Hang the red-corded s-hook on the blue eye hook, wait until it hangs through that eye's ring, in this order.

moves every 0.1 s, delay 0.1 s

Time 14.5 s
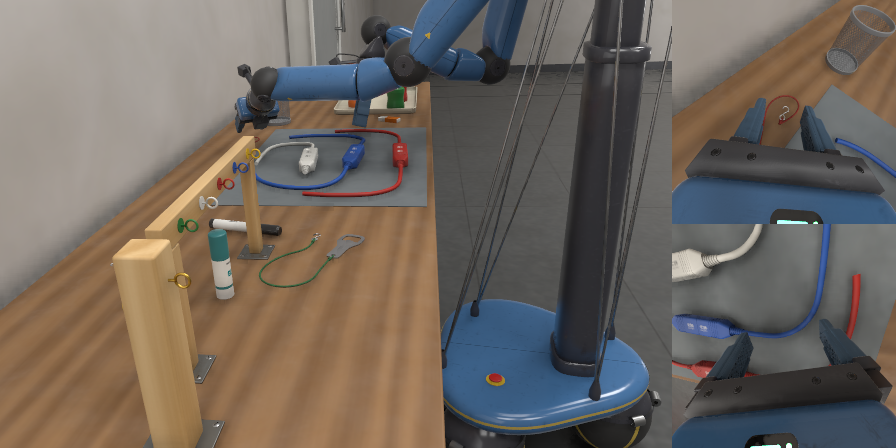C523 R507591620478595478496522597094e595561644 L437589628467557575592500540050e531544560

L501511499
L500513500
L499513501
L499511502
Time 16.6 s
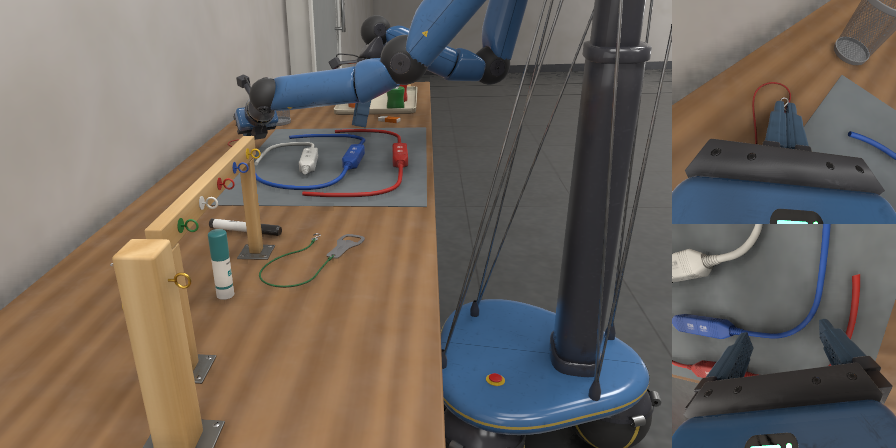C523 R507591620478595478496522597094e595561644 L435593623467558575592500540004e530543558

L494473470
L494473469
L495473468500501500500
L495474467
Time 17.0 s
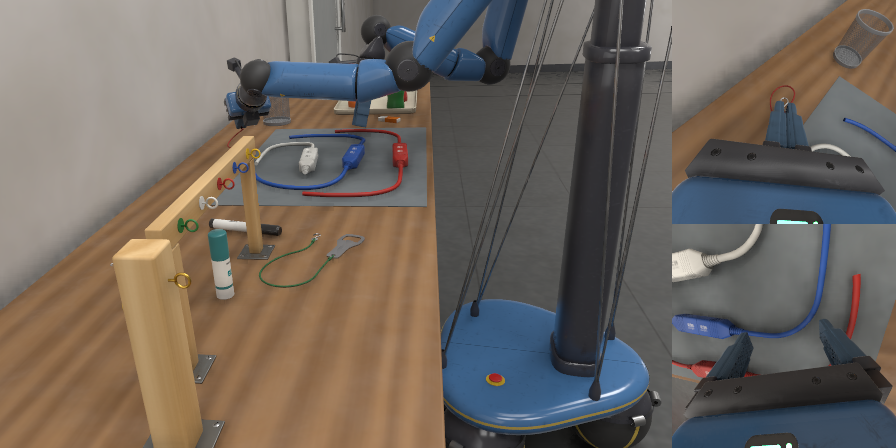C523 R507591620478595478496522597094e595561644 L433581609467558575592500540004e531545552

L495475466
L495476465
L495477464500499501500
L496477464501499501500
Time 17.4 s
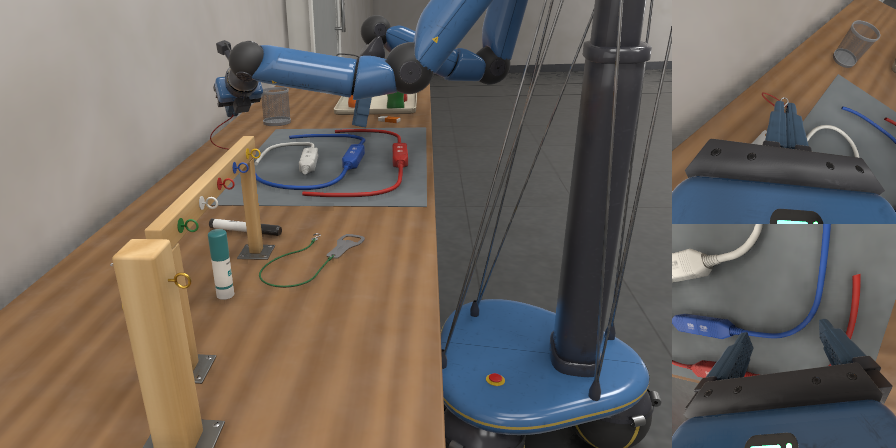C523 R507591620478595478496522597094e595561644 L431570593467558575592501540004e530545545

L498479464501499501500
L498479463501498502500
L498481462
L499482461500498501500
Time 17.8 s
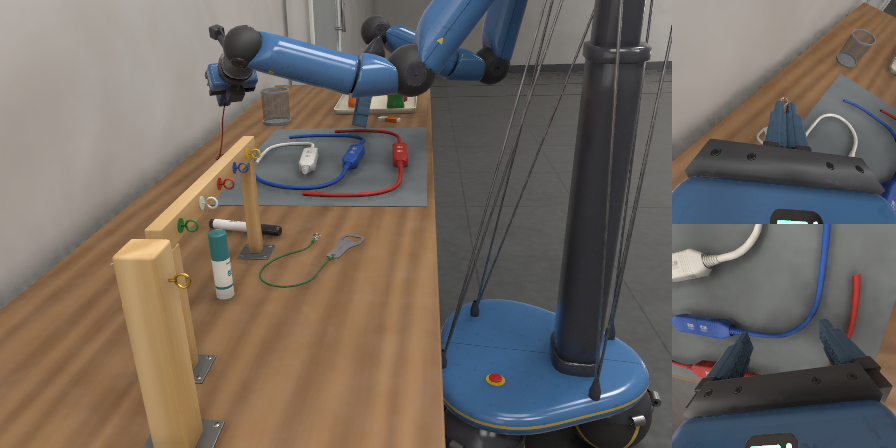C523 R507591620478595478496522597094e595561644 L431561576464556575591502542004e530545538

L500482461500498502500
L502484461501498502500
L503484461501498501500
L504485460501498501500
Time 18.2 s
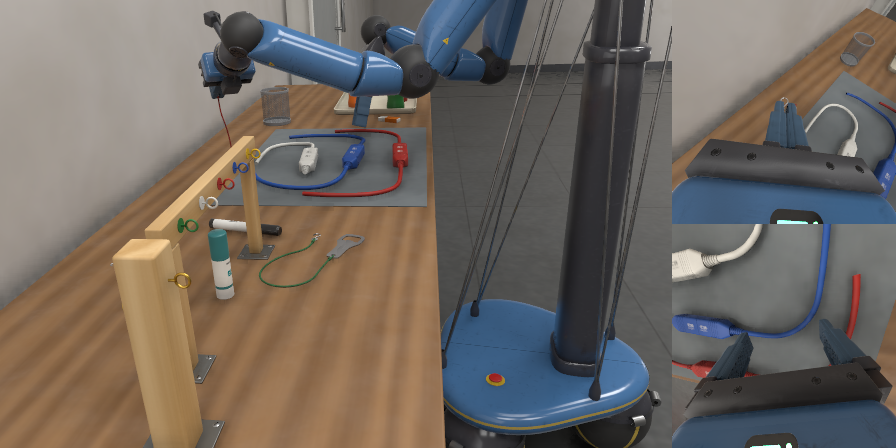C523 R507591620478595478496522597094e595561644 L432553558460554574589504545004e530544531

L505486460501498502500
L506487460501498502500
L508488460501497502500
L510489461
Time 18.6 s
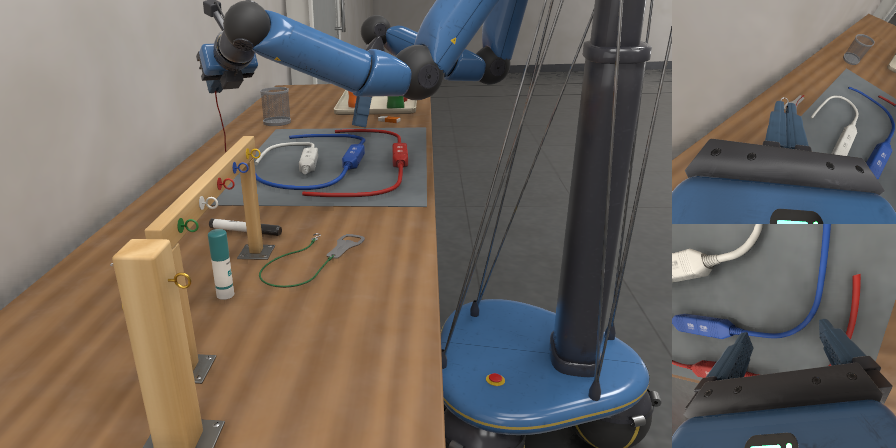C523 R507591620478595478496522597094e595561644 L435547540455552573587506549004e532544523

L511490461500498501500
L512490460501497502500
L514491461501497502500
L516492462501498502500
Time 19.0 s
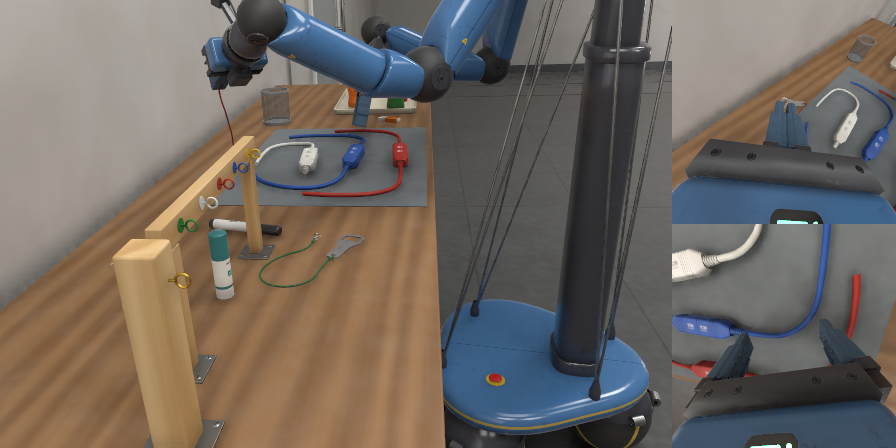C523 R507591620478595478496522597094e595561644 L441543522451550572585508553004e535543516

L518493462501498502500
L519493463501498502500
L520494464501497502500
L521495464500497502500
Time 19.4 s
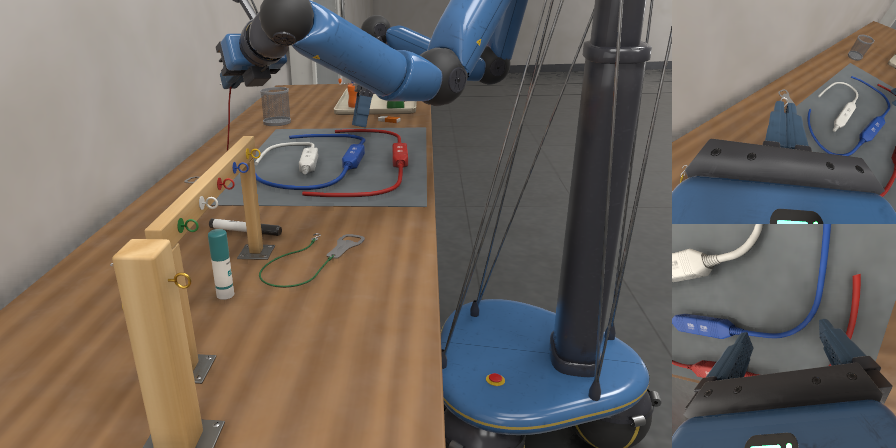C523 R507591620478595478496522597094e595561644 L450540506447547570582510556004e540544509

L523495465501498502500
L524495465501497502500
L525497466501497502500
L525498466501497502500
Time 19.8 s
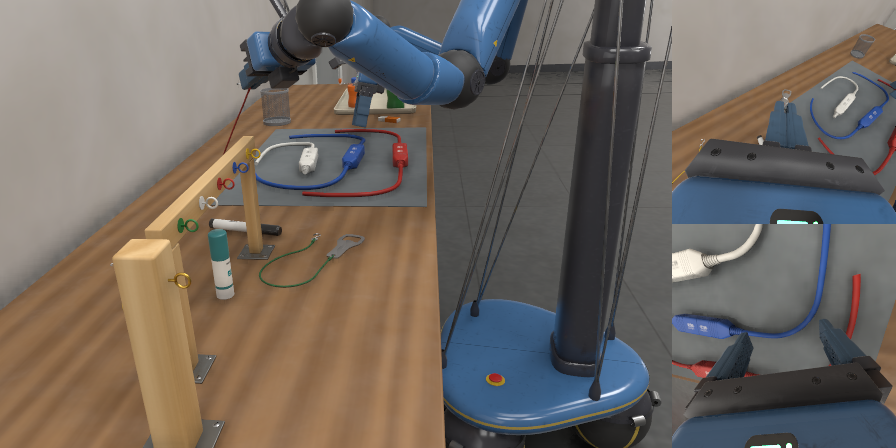C523 R507591620478595478496522597094e595561644 L461538490442544568579512560004e546544503

L525499467501497502500
L526499467501497502500
L526501467501497502500
L524503466501497503500
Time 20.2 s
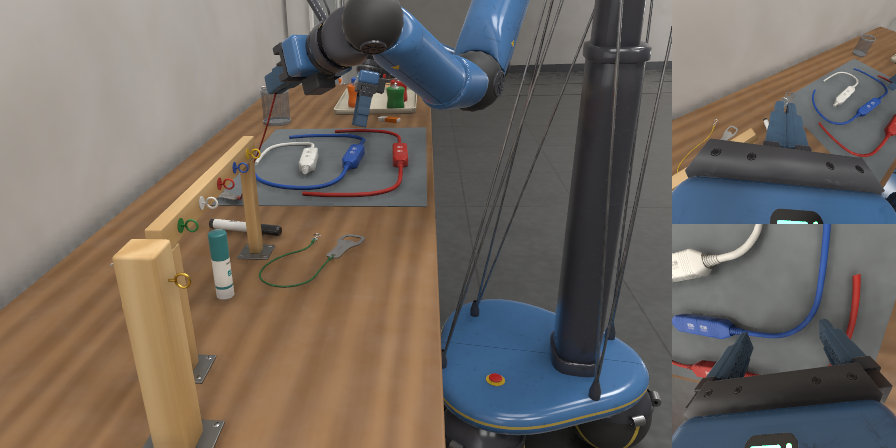C523 R507591620478595478496522597094e595561644 L473538475437541566576514564004e552544498

L522506465501497503500
L519509464501496503500
L513514464501495503500
L507519464501495503500
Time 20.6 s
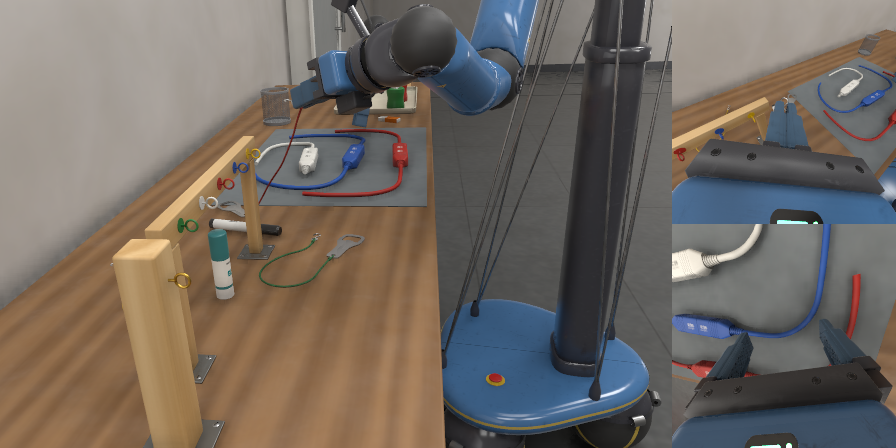C523 R507591620478595478496522597094e595561644 L482543460431536563571516568004e557542491

L498523466501496503500
L490525469501496502500
L484525473501497502500
L481524477500497501500
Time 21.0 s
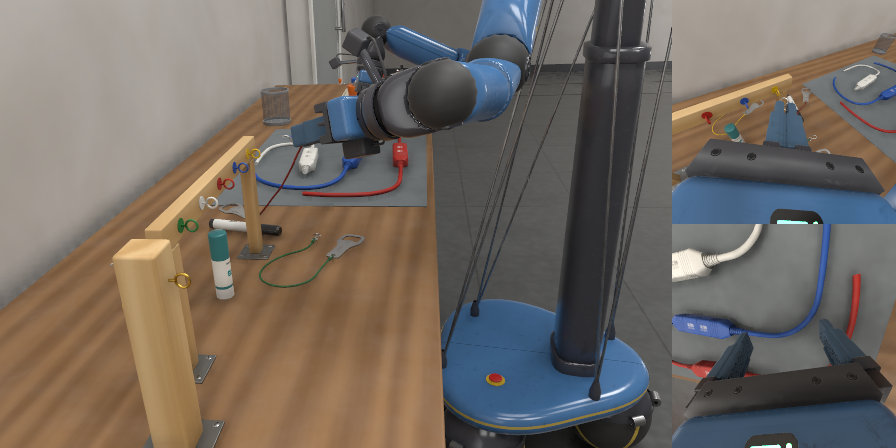C523 R507591620478595478496522597094e595561644 L479553445427531560567518572004e556533482

L483519483499497501500
L487514489
L492507495
hold
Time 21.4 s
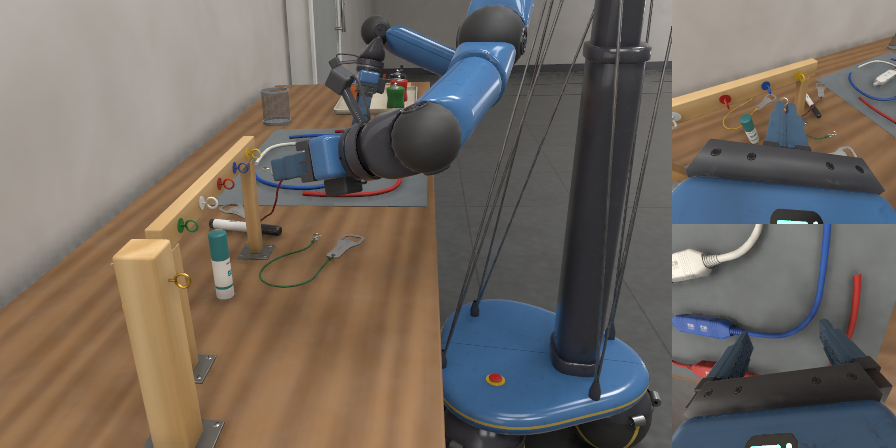C523 R507591620478595478496522597094e595561644 L473560440425531558565519574004e551524476

L500500500
hold
hold
L498499502
L495498504
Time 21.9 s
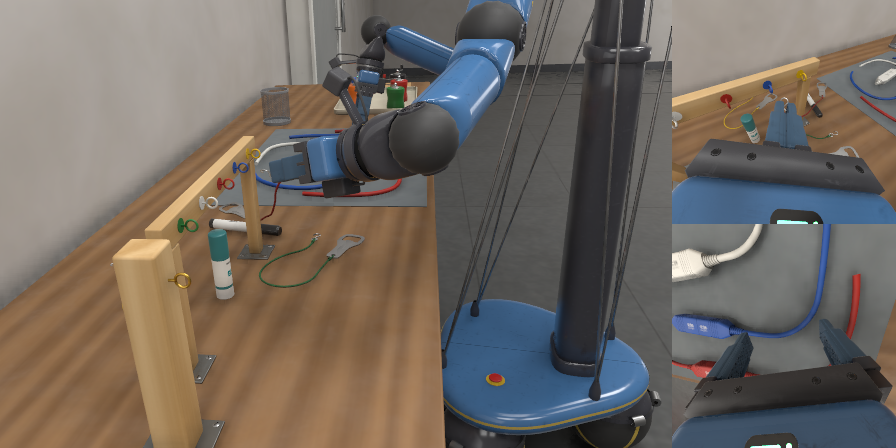C523 R507591620478595478496522597094e595561644 L473560440425531558565519574004e551524476

L493498505
L493497504
L492497502
L493497500
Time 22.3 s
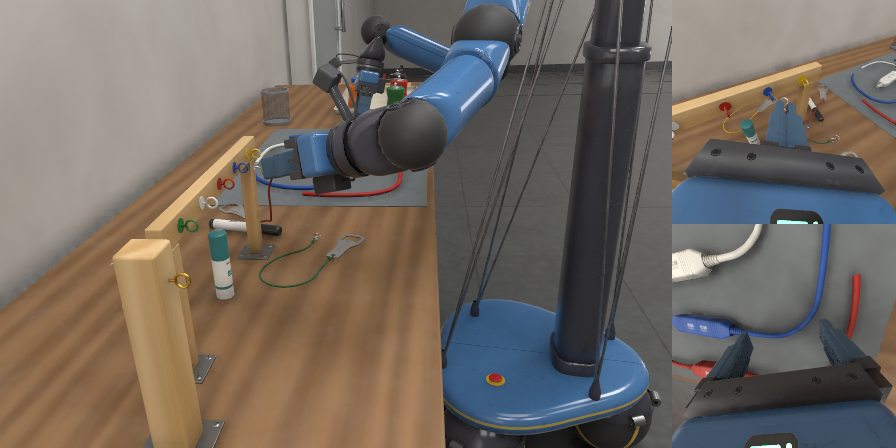C523 R507591620478595478496522597094e595561644 L469559442425531558565519574004e549524477

L494497499
L496498497
L497499497
L498499497
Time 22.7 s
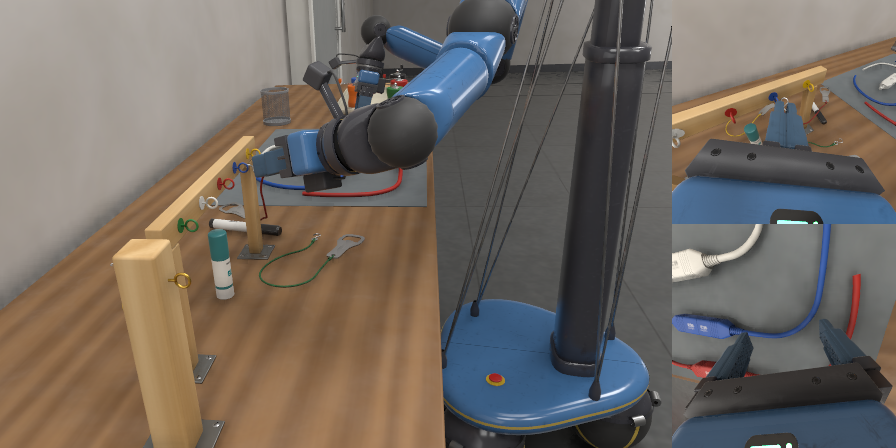C523 R507591620478595478496522597094e595561644 L467558441425531558565519574004e548520475

L499499497
L500500497
L501499497
L501500497
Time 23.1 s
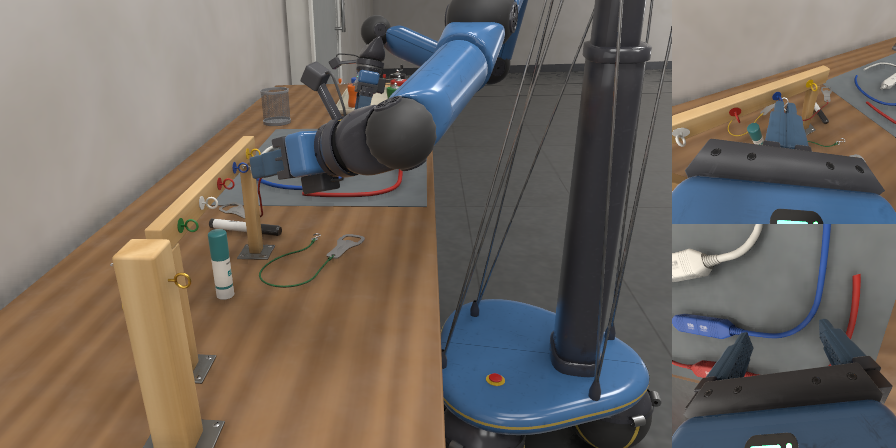C523 R507591620478595478496522597094e595561644 L467558439425531558565519574004e547516473

L501500498
L501500498
L501502498
Le496481491
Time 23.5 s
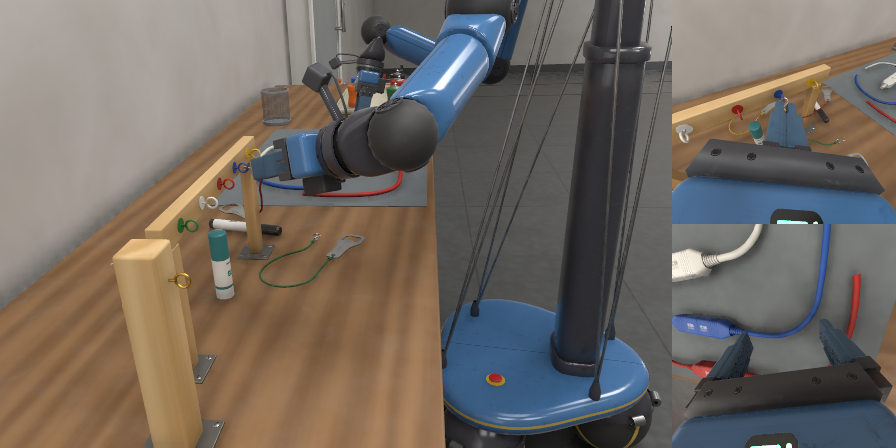C523 R507591620478595478496522597094e595561644 L467559438425531558565519574004e546512470

L500501499
L500501500e501504503
hold
hold
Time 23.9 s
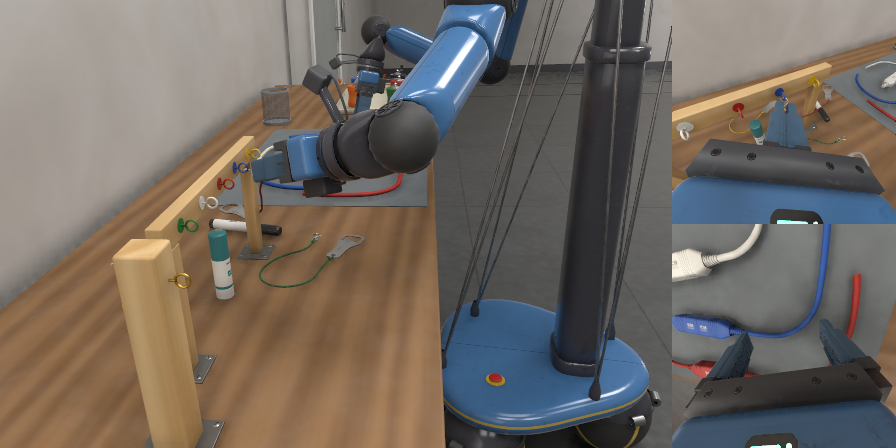C523 R507591620478595478496522597094e595561644 L467559438425531558565519574004e546511470

hold
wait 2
L501500500501500500526
Le501501502
L500500500500500500500e501504503
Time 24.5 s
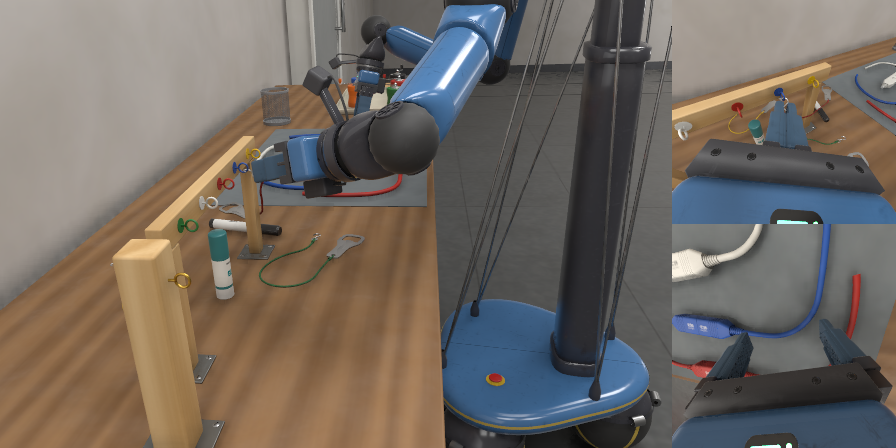C523 R507591620478595478496522597094e595561644 L467559438425531558565518574004e546510470

Le500501502
hold
hold
L501499500
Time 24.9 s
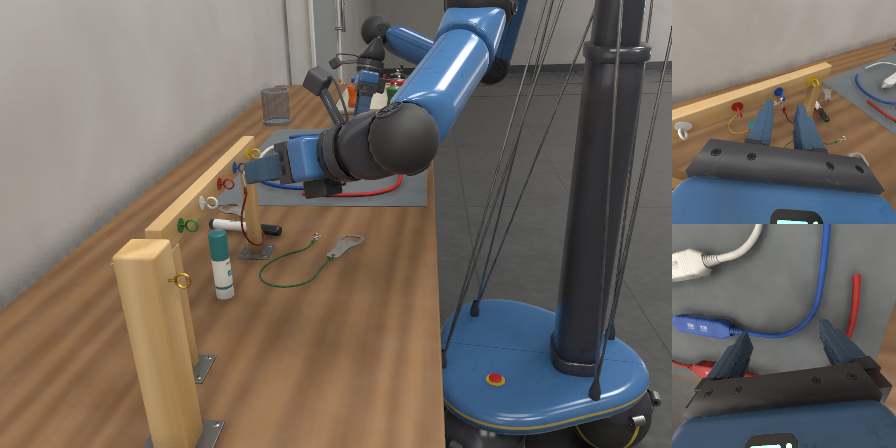C523 R507591620478595478496522597094e595561644 L467559438425531558565518574030e546511470

L503497498
L507495494e503496498
L510492491e503482490
L513490488
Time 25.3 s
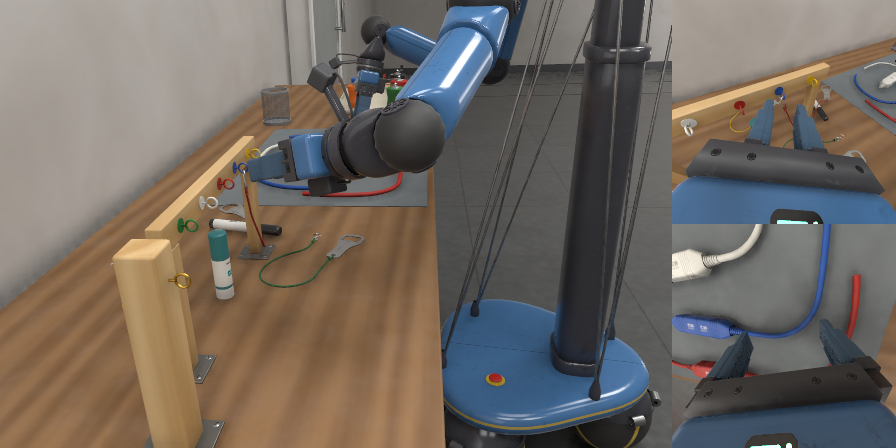C523 R507591620478595478496522597094e595561644 L470557436425531558565518574030e547508468

L517488486
L519487486e511498494
L519486486
L517487488
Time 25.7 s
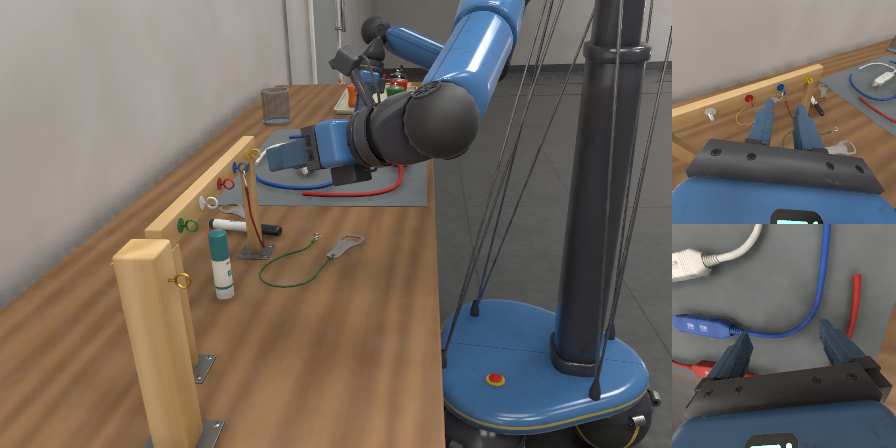C523 R507591620478595478496522597094e595561644 L478552430425531558565518574030e551505465

L514489489
L511492493
L506496497e502493496
L502498499
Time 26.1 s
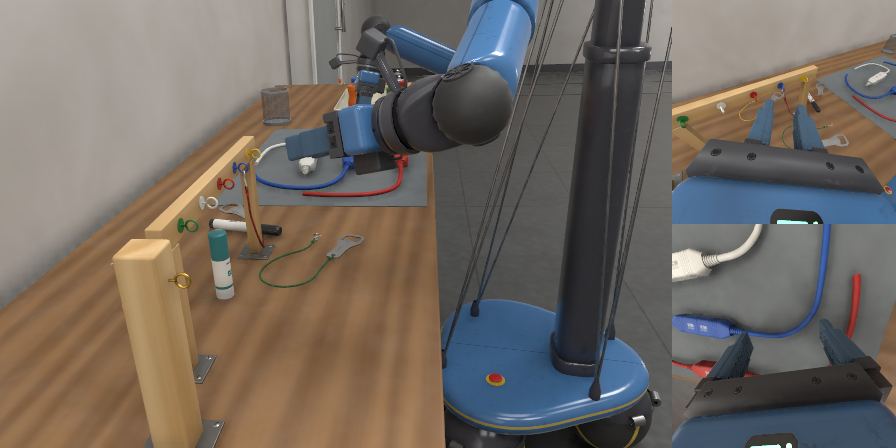C523 R507591620478595478496522597094e595561644 L483548426425531558565518574030e554502463

hold
hold
hold
hold
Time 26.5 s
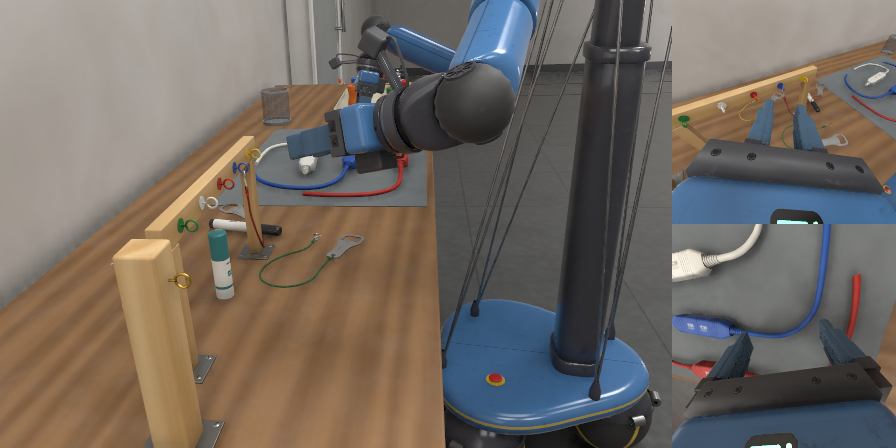C523 R507591620478595478496522597094e595561644 L483548426425531558565518574030e554502462

hold
hold
hold
hold
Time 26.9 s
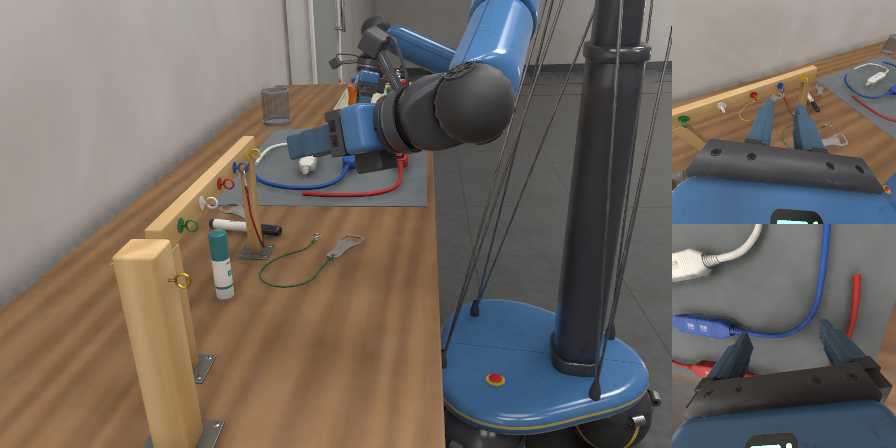C523 R507591620478595478496522597094e595561644 L483548426425531558565518574030e554502462

hold
hold
hold
hold
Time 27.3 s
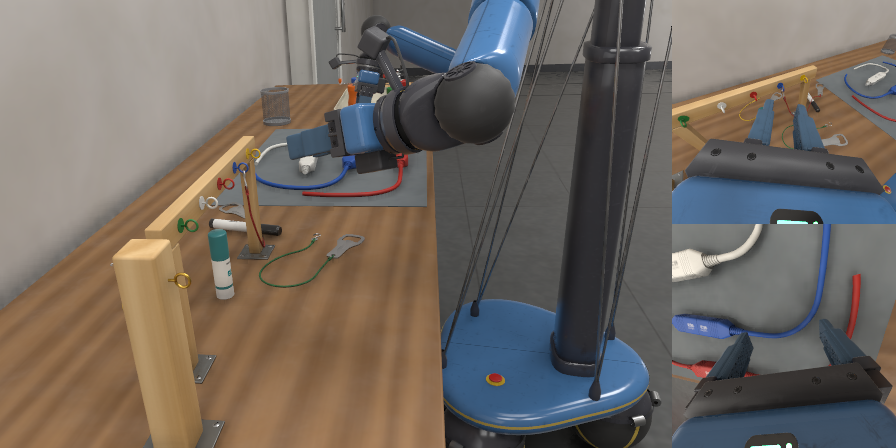C523 R507591620478595478496522597094e595561644 L483548426425531558565518574030e554502462

hold
hold
hold
hold
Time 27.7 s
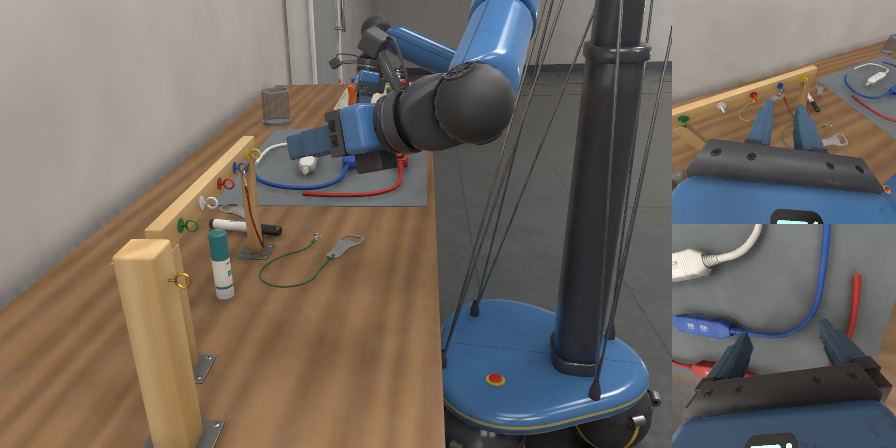C523 R507591620478595478496522597094e595561644 L483548426425531558565518574030e554502462

hold
hold
hold
hold
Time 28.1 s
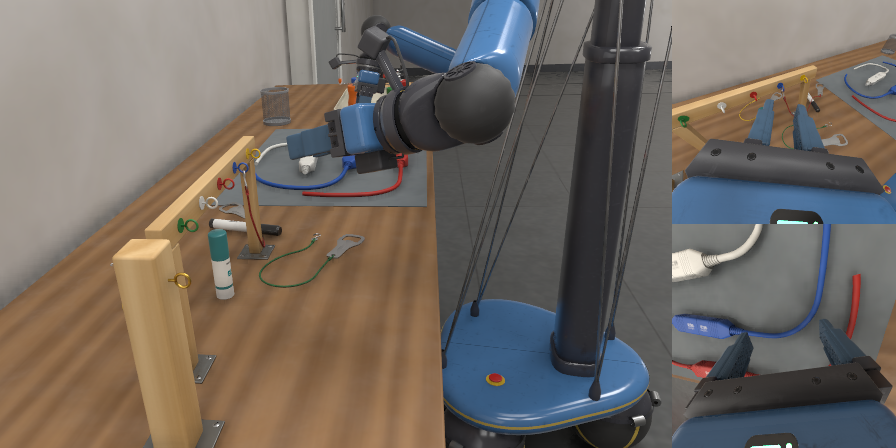C523 R507591620478595478496522597094e595561644 L483548426425531558565518574030e554502462

hold
hold
hold
hold
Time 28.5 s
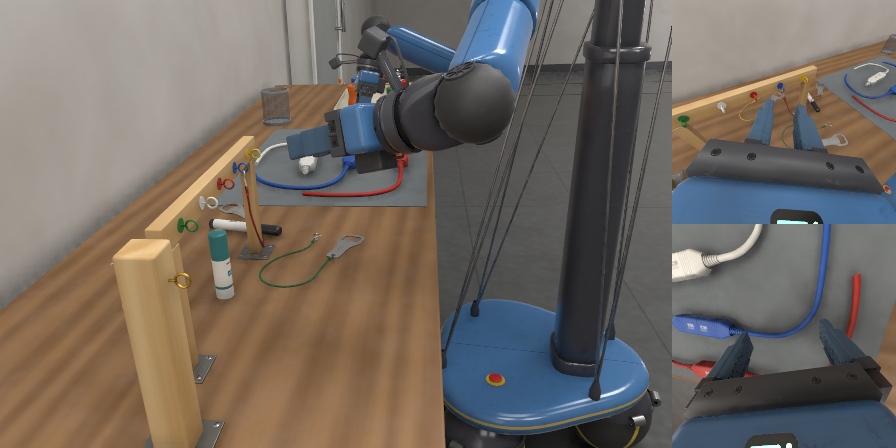C523 R507591620478595478496522597094e595561644 L483548426425531558565518574030e554502462

hold
hold
hold
hold
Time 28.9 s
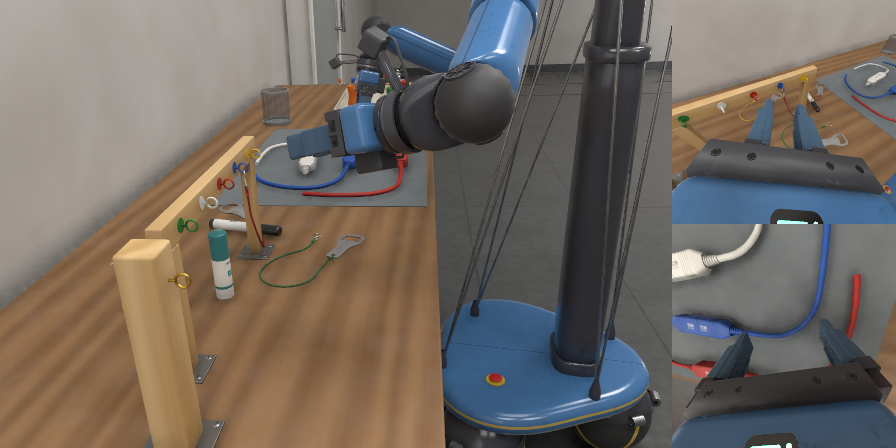C523 R507591620478595478496522597094e595561644 L483548426425531558565518574030e554502462

hold
hold
hold
hold
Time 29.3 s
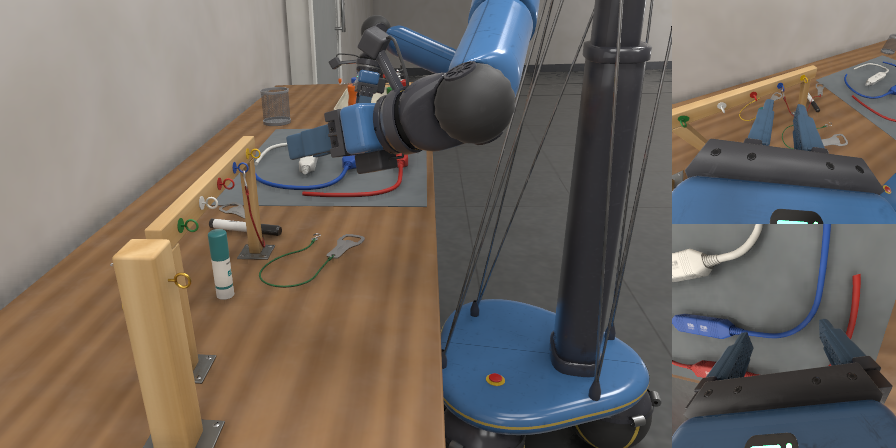C523 R507591620478595478496522597094e595561644 L483548426425531558565518574030e554502462

done
